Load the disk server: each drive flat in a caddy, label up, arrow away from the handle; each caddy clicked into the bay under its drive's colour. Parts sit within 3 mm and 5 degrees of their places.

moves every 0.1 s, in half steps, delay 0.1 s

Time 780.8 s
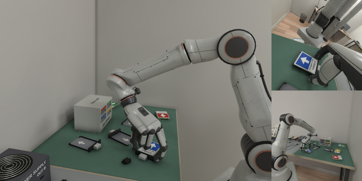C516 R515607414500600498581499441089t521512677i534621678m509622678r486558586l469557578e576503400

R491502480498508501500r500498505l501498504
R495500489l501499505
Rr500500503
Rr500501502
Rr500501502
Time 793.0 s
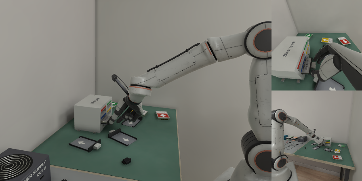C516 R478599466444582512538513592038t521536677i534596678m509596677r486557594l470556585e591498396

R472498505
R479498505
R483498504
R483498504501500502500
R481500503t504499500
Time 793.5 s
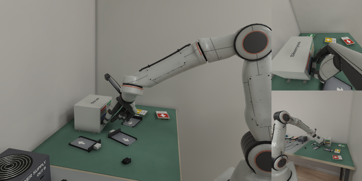C516 R472599468444582512538513592037t517538676i533596678m509596677r486557594l470556585e586499397

R476500504t506499501i501500501
R476500504t508499501
Rt510498501
Rt511498501
Rt513498501i503501501
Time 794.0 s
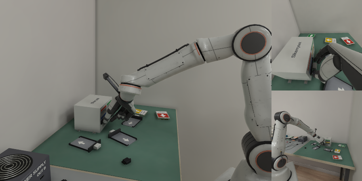C516 R471599468445582513539512591036t515538676i532595678m509596677r486557594l470556585e585500398

Rt514498501
R476502504t515498501
R473502504t516497501i503501500
Rt517497501
Rt518497501i504502500
Rt519497501i504501501
Rt520497501
R475500505t520495501i503503501m500502500
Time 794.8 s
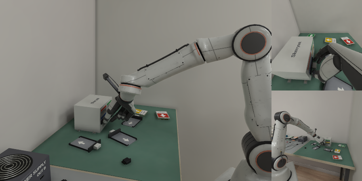C516 R471599468445583512539512591037t517538676i534596678m509596677r486557594l470556585e585500398

R481500503t521495501
R491500501t522494501i503504501
R498498501
R503496501t511498502i500499501m500498501
R502494499t503506501i498490500m500492501
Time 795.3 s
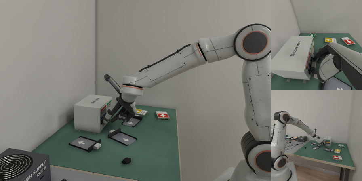C516 R472600467444582512537512592040t523537676i536599679m509597678r486557594l470556585e587499397

R497494499t499511500i497486499m500488500
Rt499506499i498491499m500494499
Rt500505499i499495499m500495499
Rt500502499m500499499l500500499
Rt501506498i499495498m500497499r500500497l500500497
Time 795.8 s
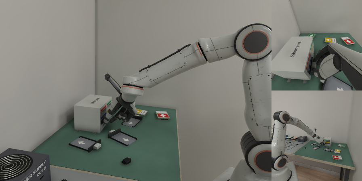C516 R472599467444582512538513592022t521544677i534588679m509586677r486557594l470556585e587499397

Rt501510498i499494498m500497499r500500496l501501496
R503498501r500500496l501501496
Rt501506499i499496499m499500500r500500496l501501496
R506498501t501506498i499495499r500500496l501501497
R507498500t501503499i500496499m500502501r500501496l501501497
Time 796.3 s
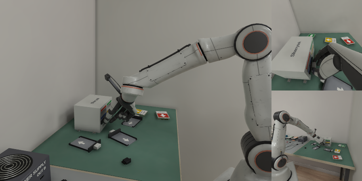C516 R472599467443582512538513592020t521545676i534588678m508584677r486557587l470557579e587499397

R510498500r500501496l500501497
R512498499t500505499l500501497
R513498498t500506499i499495499m500499500r499501497
Rt499508498m500499499r499501497l500501498
Rt499509498m500498499r500501497l500501498
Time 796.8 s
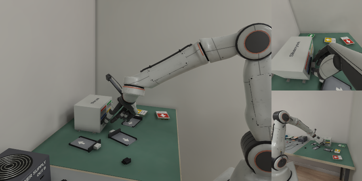C516 R473599467443582512538513592021t522544677i534588679m509584677r486559582l469559574e588498397

Ri498494498r500502498
Rr500502498l500500499
Rt499508498i499494499m500499500
R506498501t500503500i500498500r500499500
R503498501t500499500i500501500m500501500l500500501
Rt500499500i500502500m500503500r500499501
Rt500498499i500502499m500504500
R516496499i500503499m500504500
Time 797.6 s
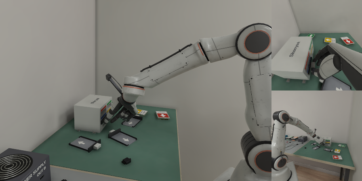C516 R473599467444582512538513592023t522542677i534589679m509585676r486559581l468559574e588499397

R535490495t500495500i500507500m500507501r500499502l501499501
R565484492500496500500t500490500i500511500m500512501r500499506l500499502
R583482494501492497500t500486500i500513500m500516501r500499505l501497505
R574486510499482491500t499483500i500515500m500518501l501499503
R551494526497470485500t499483500i499516500m500518500r500500503l502497505
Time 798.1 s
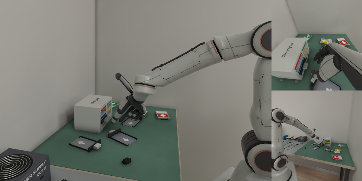C516 R488597466444582510534512593052t522530676i534603678m509602678r486558586l469557577e603496392

R534500532496468483500t500489500l501498504
R527498530499470484500m500506500r500500503l501498504
R526494528502472484500r500500503
R525496526502474484500r500500503l500501502
R525496526503474486500r499500503
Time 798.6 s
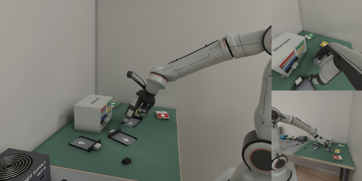C516 R497597473456590494508510599080t522516676i533617678m509617678r486558591l470554583e606495392

R527498525503472486500l500501502
R527498525503472486500
R527498525504474488500
R527498525505474489500
R527496525507472488500
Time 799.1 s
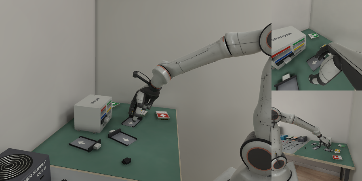C516 R504597480470595486483509598080t522516676i533617678m509617678r485558593l470555585e605496393

R528498527507472488500
R530498526507472488500
R530498526507470488500
R530498526506470491500
R531500527507470493500
